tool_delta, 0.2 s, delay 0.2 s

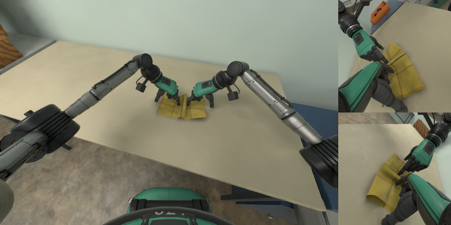R 141 458 375, 6 100 3, -99 6 16, 68, tips 15 -12 123, 16 98 125, 6 43 74, -10 40 66, -22 39 60. L -4 457 392, -4 100 6, -99 -5 15, 67, tips 15 12 123, 15 -97 126, 6 -44 74, -10 -41 65, -21 -40 59. Base. Head 0 45. Camera 1253, 0 81 59, 100 0 0

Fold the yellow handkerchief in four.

R500495503502501500499t500500500i501497501m500500500r500500500l500500500 L500505504498500500501t500500501i501501501m500500500r500500500l500500500 B500500500
